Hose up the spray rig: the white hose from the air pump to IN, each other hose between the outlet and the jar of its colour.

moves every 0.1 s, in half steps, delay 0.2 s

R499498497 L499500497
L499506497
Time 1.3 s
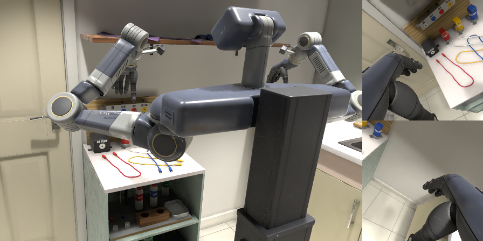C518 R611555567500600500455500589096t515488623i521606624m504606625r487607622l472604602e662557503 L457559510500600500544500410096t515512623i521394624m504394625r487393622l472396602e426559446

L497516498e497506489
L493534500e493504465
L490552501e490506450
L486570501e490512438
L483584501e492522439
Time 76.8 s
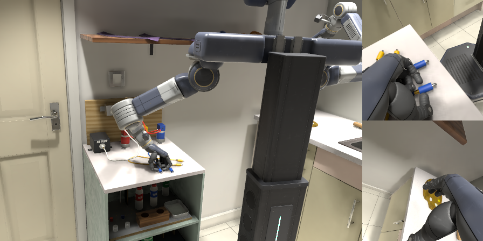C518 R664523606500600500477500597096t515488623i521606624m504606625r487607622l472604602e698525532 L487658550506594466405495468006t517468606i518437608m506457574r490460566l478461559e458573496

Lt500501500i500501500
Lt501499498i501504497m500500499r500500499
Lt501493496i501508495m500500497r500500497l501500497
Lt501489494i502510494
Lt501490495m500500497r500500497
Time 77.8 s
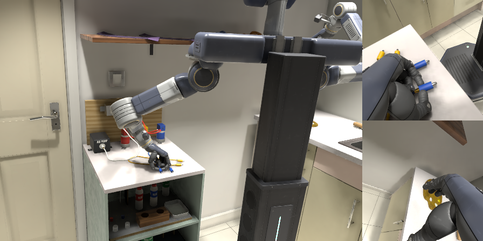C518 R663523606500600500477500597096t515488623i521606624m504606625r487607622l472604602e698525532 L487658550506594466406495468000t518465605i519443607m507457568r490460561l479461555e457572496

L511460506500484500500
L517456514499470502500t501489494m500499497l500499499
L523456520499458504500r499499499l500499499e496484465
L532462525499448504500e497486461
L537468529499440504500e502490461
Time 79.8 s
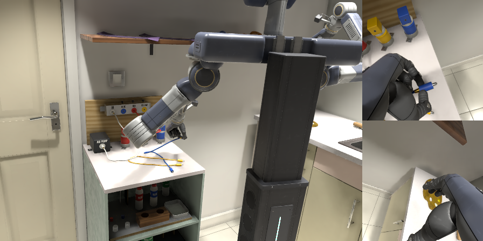C518 R664523606500600500477500597096t515488623i521606624m504606625r487607622l472604602e698525532 L512631590538592508563481424001t517465605i519443607m507455562r490458556l478459551e475593498

L480500544495436496500e528510572
L470502543495438494500e522500570
L464504541496438492500e517494564
L464504541498438493500e516490564
L466504542498438493500e515486566
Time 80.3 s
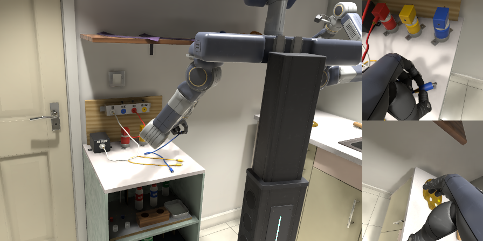C518 R664523606500600500477500597096t515488623i521606624m504606625r487607622l472604602e699525532 L507631604532592525593475474001t517465605i519443607m507455562r490458556l478459551e483596517

L464504541501438492500e514482563
L464506541501440492500e515478559
L466510542502450494500
L470516543502462494500
L473522538501476496500
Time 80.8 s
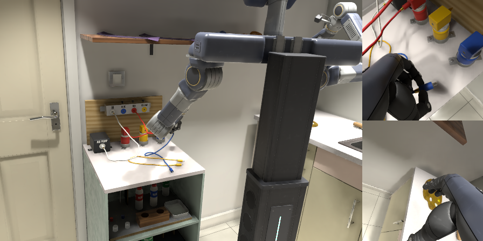C518 R664523606500600500477500597096t515488623i521606624m504606625r487607622l472604602e699525532 L497632616519590539590468529001t517465605i519443607m507455562r490458556l478459551e487591533

L478522531501486498500
L485518520
L490512512
L494506505
L498500499
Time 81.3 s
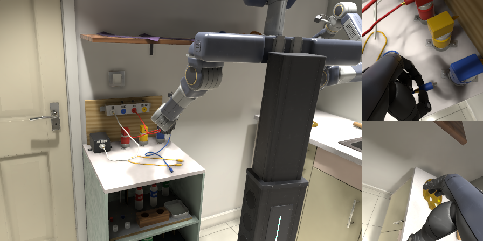C518 R664523606500600500477500597096t515488623i521606624m504606625r487607622l472604602e699525532 L491638625515590542583466544001t517465605i519443607m507455562r490458556l478459551e490588540

hold
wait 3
L497500497
hold
hold
hold
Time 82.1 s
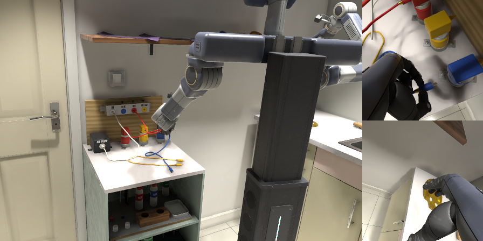C518 R664523606500600500477500597096t515488623i521606624m504606625r487607622l472604602e699525532 L491639626515589542583466543001t517465605i519443607m507455562r490458556l478459551e490588540

L494498506502498501500t503484491i503515491m500500501r500499500
L489498515502494501500t503483490i503516490
L485496520502494501500t503482489i504517489
L485498522502494501500
L488498519502496501500
L491498514
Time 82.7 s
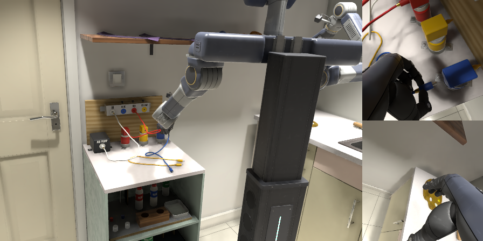C518 R664523606500600500477500597096t515488623i521606624m504606625r487607622l472604602e699525532 L489638630513589544582466546000t518464605i519443607m507455563r490457556l478459551e491585544

L490496512
L489494513502500501500
L488494517
L488496519
L487496521
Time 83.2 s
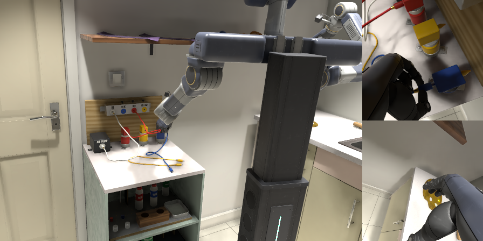C518 R664523605500600500477500597096t515488623i521606624m504606625r487607622l472604602e699525532 L487638633512589544581466547000t516464605i518443607m507455563r490457556l478459551e492583547

L490496520
hold
hold
L489494515
hold
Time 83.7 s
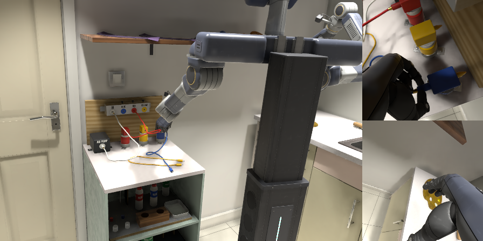C518 R664523605500600500477500597096t515488623i521606624m504606625r487607622l472604602e698525532 L486638635512589544581466547000t515464605i518443607m507455563r490457556l478459551e493582549

Lt504487493i503514492
L493494508t501495498i501505498
L495496503t500501500i500499500
L499498497t501502501i500498500e490498497
L500500494t501503500i500498499
L501500490t501505500i500497500
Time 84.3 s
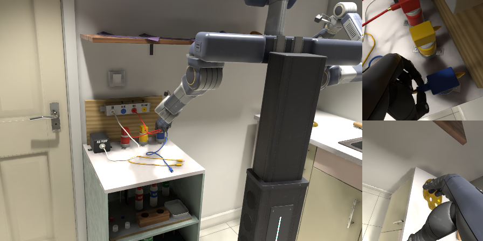C518 R664523606500600500477500597096t515488623i521606624m504606625r487607622l472604602e698525532 L486638635512589545581466547002t514465605i518441608m507455563r490457556l478459551e492582548

L502498488t501505501i499495500m500501505r500501502l500500503
L499494489t502503501i499497500m500500506r500502506l500501503
L500488487m500500506r500501504l501502506
L503484478m500501505l500501503
L506480466m500501504r500500502l500500503
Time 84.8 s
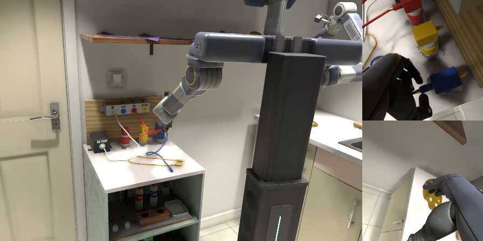C518 R664523606500600500477500597096t515488623i521606624m504606625r487607622l472604602e699525532 L486637633512589545582466547010t516471606i518436608m507455569r490459561l478460555e490583546

L516478450500504500500m500501503l500500502
L522476438499508502500r500500502
L527482435501518504500m500500501r500500502l501500501
L531488441500532506500r500500502l501500501e486530443
L531492447501544509500r500500502e485524441
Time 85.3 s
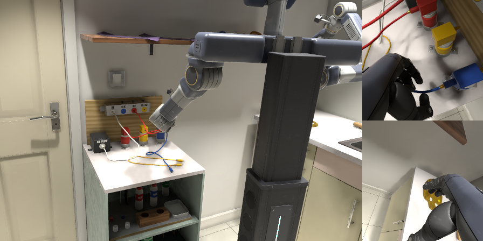C518 R664523606500600500477500597096t515488623i521606624m504606625r487607622l472604602e699525532 L491631620514589544585467540009t517471606i518436608m507457573r490459563l478460558e487591534

L529496455503552509500l500501501e486522437
L530496459503558509500r500501501e489522434
L529498461503560509500e490520432
L525500460504560508500e489516427
L521504459505560506500e490510426
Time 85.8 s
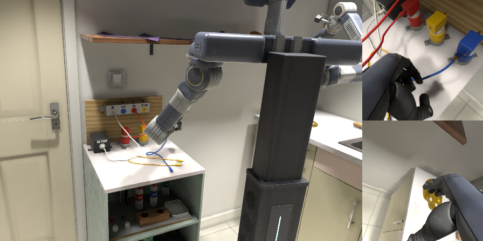C518 R664523606500600500477500597096t515488623i521606624m504606625r487607622l472604602e699525532 L501630607526589537597475493009t517471606i518436608m507456574r490460566l479461560e484597516

L515510459501560503500e486504426
L511516459499560502500e479494435
L509520459497562501500e470482442
L507522458497562503500e461470452
L504522459497560503500e456462461
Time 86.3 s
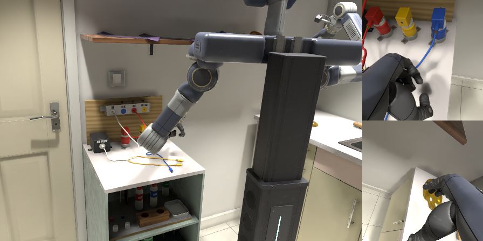C518 R664523606500600500477500597096t515488623i521606624m504606625r487607622l472604602e698525532 L506634596539590518578478441009t517471606i518436608m507456574r490460566l479461560e479597497

L502522461497560503500e453458470
L496526465499562502500e450452478
L489530469501562503500e449446488
L481532473504560501500
L476534476504560499500
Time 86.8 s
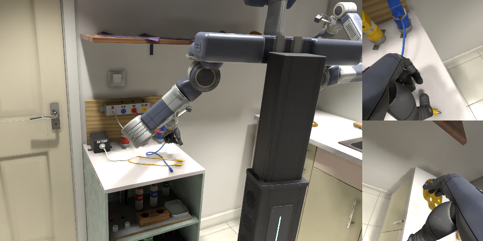C518 R664523606500600500477500597096t515488623i521606624m504606625r487607622l472604602e698525532 L506641585540592493533479408009t517471606i518436608m507456574r490460566l479461560e466584490

L475530480504554499500
L480526485504546499500
L487518489503534499500
L492510491502522501500
L495504494502510501500
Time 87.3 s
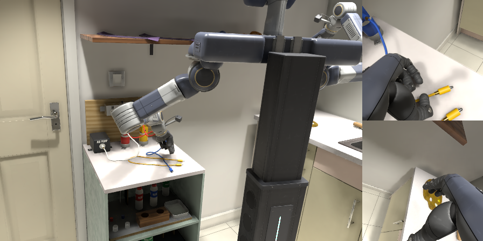C518 R663523606500600500477500597096t515488623i521606624m504606625r487607622l472604602e698525532 L500649580534592479489482402009t517471606i518436608m507456574r490460566l479461560e459576493

hold
hold
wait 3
L503498499
hold
hold
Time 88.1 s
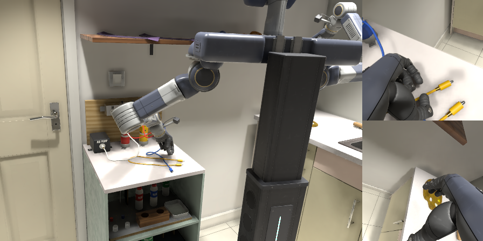C518 R664523606500600500477500597096t515488623i521606624m504606625r487607622l472604602e698525532 L499649580533592479485483403009t517471606i518436608m507456574r490460566l479461560e460576493

hold
L510506495499498502500
L521514492501496504500
L534520492501494509500
L540524492501492509500e509514505
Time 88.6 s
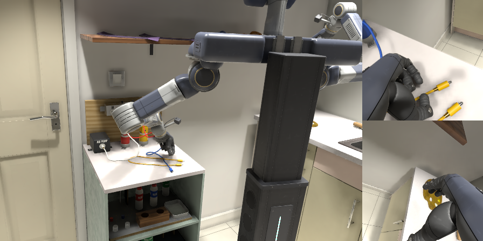C518 R663523606500600500477500597096t515488623i521606624m504606625r487607622l472604602e698525532 L502651579532593479486483402009t517471606i518436608m507456574r490460566l479461560e460577493

L534524492500492506500e511516506
L517524493
L505520497
L501516498
hold
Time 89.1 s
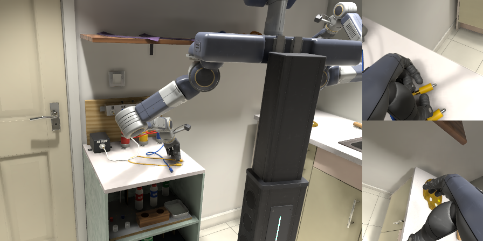C518 R664523606500600500477500597096t515488623i521606624m504606625r487607622l472604602e698525532 L508657578528594481492482402009t517471606i518436608m507456574r490460566l479461560e463581493

hold
L499500496t501498500i500501501
L499498496499500502500t501495500i501504501
hold
L501498498t500496500i500505500
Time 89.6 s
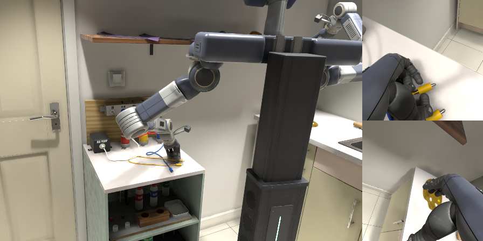C518 R664523606500600500477500597096t515488623i521606624m504606625r487607622l472604602e698525532 L508658578527594481492482402006t517469606i518438608m507456574r490460566l479461560e463581493

Li500505500
Lt500501500i500501500
Lt501498498i501504497r500500499l500499499
Lt501493495i502508494m500500497r500500497l501500498
Lt501489494i502511494l501499497
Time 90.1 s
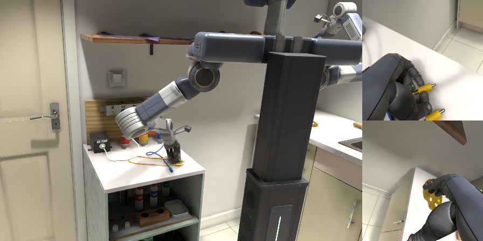C518 R664523606500600500477500597096t515488623i521606624m504606625r487607622l472604602e698525532 L509658578527594481492482402002t518467606i518442608m507456574r490460565l478461559e463581493

Li502510495m500500497r500500497
L499498497t501489495i502511494m500500497r500500497l501500497
L499492497t501490496i502510495m500500497r500500497l500500498
L498482499t500494498i500507497m500500497r500500497l500500498
L499468504500494500500t500495498i500505497m500500497r500500497l500500498
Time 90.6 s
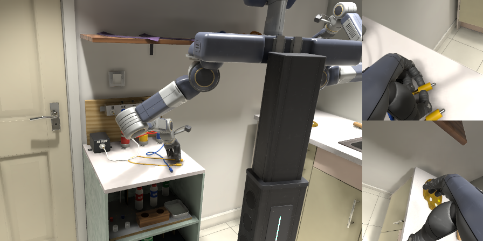C518 R664523606500600500477500597096t515488623i521606624m504606625r487607622l472604602e698525532 L508657578527594481492482402000t518465606i519443608m507456569r490460561l479461555e463581493

L499458508500486500500m500500497l500499498
L497452516498474499500m500500497r500499498l500499498
L497450524498464499500
L495452534498454499500m500499498l500499499
L494456538497446497500r499499499l500499499e525532520
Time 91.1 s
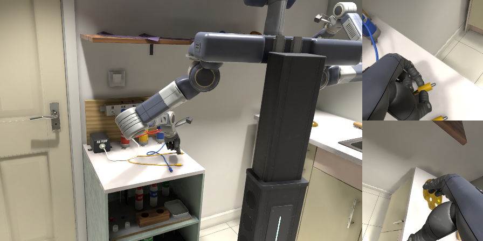C518 R664523606500600500477500597096t515488623i521606624m504606625r487607622l472604602e698525532 L508646582531594485510481402001t518465606i518443608m507456564r491459557l479459552e464582492

L491460541497440497500t500494497i501507496e526532529
L487464542497440497500t501493497i502508496r499499499e529530534
L477472539499442496500t501491496i502509495r500498499e530528532
L470478537501442496500t501490495i502510494e526524531
L464482535504440495500e523520533
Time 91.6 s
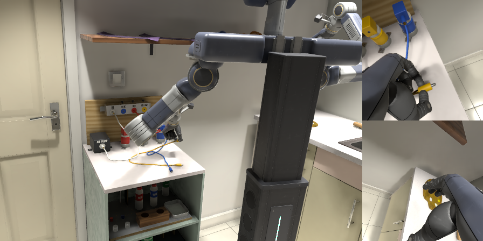C518 R664523606500600500477500597096t515488623i521606624m504606625r487607622l472604602e698525532 L505636594537593502559478422001t518465606i519443608m507455563r490458556l478458551e471590499

L461486536506440495500t501489494i502511493e523514534
L461488538505442497500e519510540
L461488536505442497500t501491495i502510494e517506545
L457490528504442495500t500495498i499506497e513502544
L454492519502442494500t500496498e510498543
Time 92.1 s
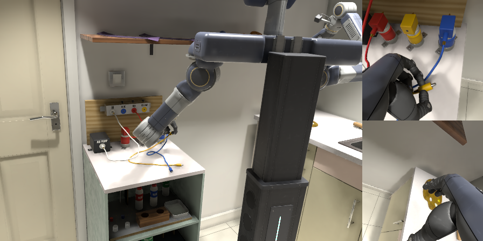C518 R664523606500600500477500597096t515488623i521606624m504606625r487607622l472604602e698525532 L494632606533591525591477464001t518465606i521443608m507455563r490457556l478458551e477594509

L449496509499442496500e507496538
L446500500496442492500e507494532
L444504493495444490500e504494526
L444508491497446491500t500494498i501507497e503492524
L449516496497456491500
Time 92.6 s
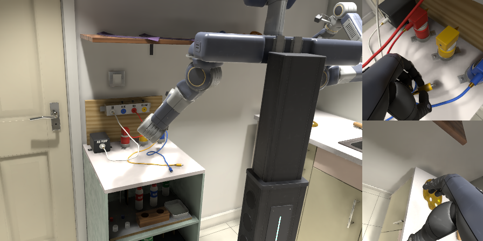C518 R664523606500600500477500597096t515488623i521606624m504606625r487607622l472604602e698525532 L480631609521590539594471517001t518466606i518443608m507455563r490457556l478458551e479593518

L456520507498466493500
L465522516499480496500
L474522521501490498500
L484518516
L493512510t501493497i502507496
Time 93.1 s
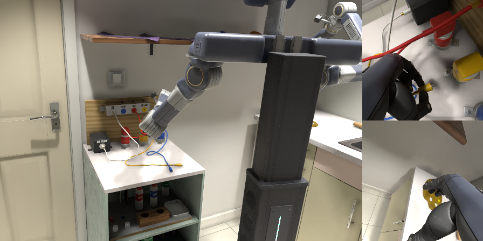C518 R664523606500600500477500597096t515488623i521606624m504606625r487607622l472604602e699525532 L469637612515589542584466543001t517466606i518444609m507455563r490457556l478458551e480591524

L497504503
hold
hold
L499500497
L498500499t501492496i501508495
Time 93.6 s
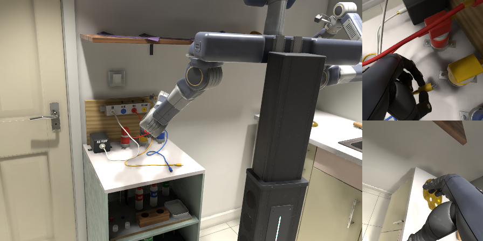C518 R664523606500600500477500597096t515488623i521606624m504606625r487607622l472604602e699525532 L468639614515589542584466543001t518466607i520444609m507455563r490457556l478458551e480590526

L494500506496498499500t501490495i501511494
L489498515493494496500t501489495
L485496522489492494500
L481496526489492494500
L485496522493494496500
L491496514
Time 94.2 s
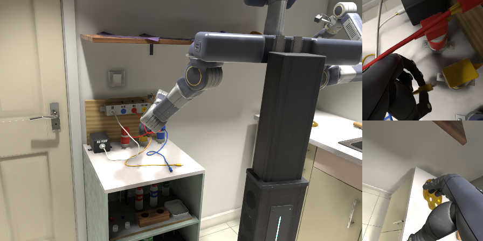C518 R664523606500600500477500597096t515488623i521606624m504606625r487607622l472604602e699525532 L465639618516591537581466549001t518465607i520444609m507455563r490457556l478458551e480584535

L494496511
L493496515t502488493i501513491
L491498520t503486492i502514490
L490498524t504484491i502516489
L491500520t505482490i503517488
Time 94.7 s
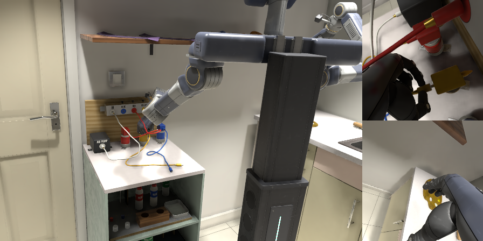C518 R664523605500600500477500597096t515488623i521606624m504606625r487607622l472604602e699525532 L463638621516592535579467551001t516465606i520444609m507455563r490457556l478458551e481581540

L492500518t505481489i504519486
hold
L493498515
L496500511
hold
